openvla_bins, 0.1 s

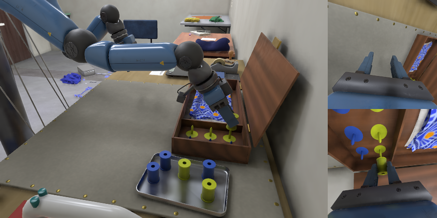R 195 28 641, 59 73 35, 8 -48 87, 28. L -128 -185 959, 38 85 37, 90 -25 -36, 50. Base. Camera 411, -1 -88 -48

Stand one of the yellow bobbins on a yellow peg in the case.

128 130 129 128 129 128 67 128 128 128 128 128 128 135 128 128 128
